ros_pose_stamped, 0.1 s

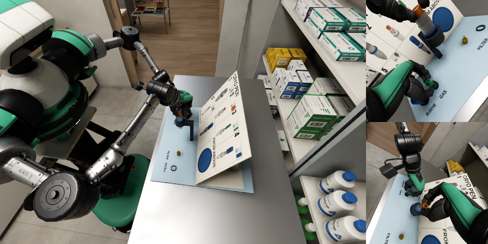R 498 75 200, 3 1 -100, 34 94 2, 11, tips 15 32 124, 24 57 125, 7 59 125, -10 42 58, -22 41 53. L 489 175 56, 0 0 -100, -93 36 0, 26, tips 15 -26 124, 24 -67 125, 6 -68 125, -10 -40 66, -22 -39 59. Base. Camera 591 -394 704, -11 63 -77, 99 13 -3
right_pose: {position: {x: 0.4977, y: 0.0750, z: 0.1996}, orientation: {x: 0.174, y: 0.985, z: 0.005, w: 0.014}}
right_gripper: {position: 0.0115}
right_thumb: {thumb_x: 0.0153, thumb_y: 0.0319, thumb_z: 0.1243}
right_index: {index_x: 0.0238, index_y: 0.0574, index_z: 0.1253}
right_middle: {middle_x: 0.0066, middle_y: 0.0593, middle_z: 0.1251}
right_ring: {ring_x: -0.0104, ring_y: 0.0418, ring_z: 0.0578}
right_little: {little_x: -0.0218, little_y: 0.0413, little_z: 0.0528}
left_pose: {position: {x: 0.4886, y: 0.1747, z: 0.0564}, orientation: {x: 0.568, y: -0.823, z: -0.002, w: 0.000}}
left_gripper: {position: 0.0262}
left_thumb: {thumb_x: 0.0152, thumb_y: -0.0263, thumb_z: 0.1240}
left_index: {index_x: 0.0235, index_y: -0.0673, index_z: 0.1253}
left_middle: {middle_x: 0.0060, middle_y: -0.0677, middle_z: 0.1249}
left_ring: {ring_x: -0.0097, ring_y: -0.0402, ring_z: 0.0662}
left_little: {little_x: -0.0215, little_y: -0.0391, little_z: 0.0592}
base: {forward: 0.0000, left: 0.0000, turn_left: 0.000}

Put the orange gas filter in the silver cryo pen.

right_pose: {position: {x: 0.4977, y: 0.0751, z: 0.1997}, orientation: {x: 0.174, y: 0.985, z: 0.005, w: 0.014}}
right_gripper: {position: 0.0131}
right_thumb: {thumb_x: 0.0153, thumb_y: 0.0303, thumb_z: 0.1243}
right_index: {index_x: 0.0238, index_y: 0.0589, index_z: 0.1254}
right_middle: {middle_x: 0.0066, middle_y: 0.0608, middle_z: 0.1251}
right_ring: {ring_x: -0.0107, ring_y: 0.0420, ring_z: 0.0575}
right_little: {little_x: -0.0213, little_y: 0.0413, little_z: 0.0527}
left_pose: {position: {x: 0.4886, y: 0.1746, z: 0.0562}, orientation: {x: 0.567, y: -0.823, z: -0.002, w: 0.000}}
left_gripper: {position: 0.0200}
left_thumb: {thumb_x: 0.0151, thumb_y: -0.0288, thumb_z: 0.1240}
left_index: {index_x: 0.0235, index_y: -0.0624, index_z: 0.1253}
left_middle: {middle_x: 0.0060, middle_y: -0.0638, middle_z: 0.1248}
left_ring: {ring_x: -0.0106, ring_y: -0.0403, ring_z: 0.0659}
left_little: {little_x: -0.0213, little_y: -0.0391, little_z: 0.0590}
base: {forward: 0.0000, left: -0.0001, turn_left: 0.000}
